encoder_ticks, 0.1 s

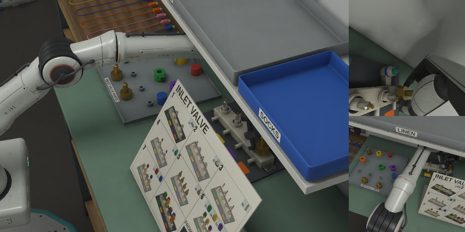R joints -1 48 50 -68 73 10, 840 -160 67, -20 -51 -84, 91 -41 3, 21, tips 20 36 177, 22 93 178, 9 64 89, -14 61 79, -31 59 72. Torso joints 320. Base. Camera 407 -1131 1130, 14 72 -68, 98 -22 -3
2041,2595,2622,1271,2876,2162,21,20,36,177,22,93,178,9,64,89,-14,61,79,-31,59,72,320,0,0,2048

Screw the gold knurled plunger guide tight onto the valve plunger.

2040,2506,2797,1252,2691,2173,27,20,32,177,22,99,178,9,63,96,-14,58,83,-30,57,75,320,0,0,2048
